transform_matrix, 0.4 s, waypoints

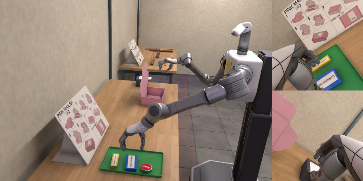R 593 -429 193, 53 0 -85, 85 0 53, 32, tips 15 27 134, 25 75 135, 7 75 136, -11 75 132. L 600 649 96, 0 0 -100, -98 -18 0, 69, tips 12 -8 134, 25 -94 136, 7 -94 135, -11 -94 131. Base. Camera 376 1650 784, 20 -91 -36, -97 -22 3
right matrix: 0.003 0.847 0.532 0.593 1.000 -0.004 0.001 -0.429 0.003 0.531 -0.847 0.193; gripper: 0.032; thumb: 0.015 0.027 0.134; index: 0.025 0.075 0.135; middle: 0.007 0.075 0.136; ring: -0.011 0.075 0.132
left matrix: 0.181 -0.984 -0.001 0.600 -0.984 -0.181 -0.002 0.649 0.002 0.002 -1.000 0.096; gripper: 0.069; thumb: 0.012 -0.008 0.134; index: 0.025 -0.094 0.136; middle: 0.007 -0.094 0.135; ring: -0.011 -0.094 0.131
base: 0.000 0.000 0.000

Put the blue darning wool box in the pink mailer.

right matrix: -0.002 0.846 0.534 0.592 1.000 0.002 0.000 -0.429 -0.001 0.534 -0.846 0.192; thumb: 0.014 0.027 0.135
left matrix: 0.178 -0.984 0.002 0.606 -0.984 -0.178 0.004 0.666 -0.003 -0.002 -1.000 0.048; thumb: 0.011 -0.008 0.134; middle: 0.007 -0.093 0.135
